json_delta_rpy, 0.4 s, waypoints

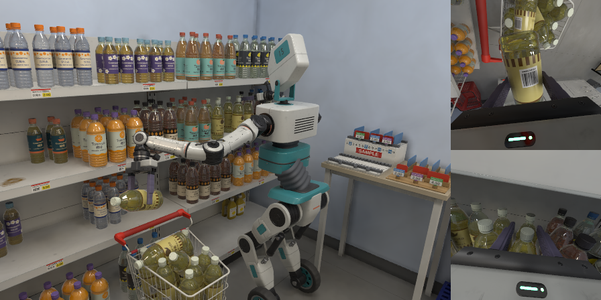R 611 -280 1138, 97 15 -21, 16 -99 0, 60. L 140 805 851, -38 29 -88, -88 -40 25, 81. Base. Camera -948 1375 1423, 70 -66 -28, -68 -73 3

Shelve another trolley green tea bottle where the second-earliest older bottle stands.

{"right": {"position": {"x": -66.7, "y": -10.3, "z": -1.2}, "rotation": {"roll": 0.1, "pitch": -0.1, "yaw": 0.2}}, "left": {"position": {"x": 81.7, "y": -103.9, "z": -58.4}, "rotation": {"roll": -8.6, "pitch": -9.3, "yaw": 22.1}, "grip": 0.56}, "base": {"forward": -0.1, "left": 0.0, "turn_left": 0.0}}
